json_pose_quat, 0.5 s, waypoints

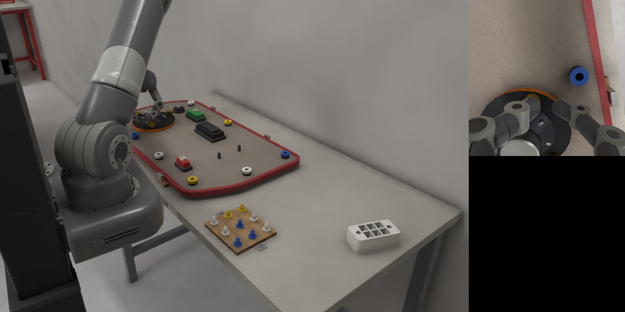R 330 550 951, 1 0 -100, -97 23 -1, 14, tips 0 -20 176, 30 124 157, 0 17 178, -30 123 159. Base. Camera -52 -757 1516, 43 76 -48, 86 -50 -2
{"arm": {"position": [0.330, 0.550, 0.951], "rotation": [0.005, -0.620, 0.784, -0.003], "gripper": 0.014, "thumb": [0.000, -0.020, 0.176], "index": [0.030, 0.124, 0.157], "middle": [0.000, 0.017, 0.178], "ring": [-0.030, 0.123, 0.159]}, "base": [0.000, 0.000, 0.000]}

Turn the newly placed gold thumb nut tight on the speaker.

{"arm": {"position": [0.353, 0.553, 0.953], "rotation": [0.047, -0.803, 0.594, 0.013], "gripper": 0.000, "thumb": [0.000, -0.016, 0.175], "middle": [0.000, 0.011, 0.177], "ring": [-0.030, 0.125, 0.157]}}
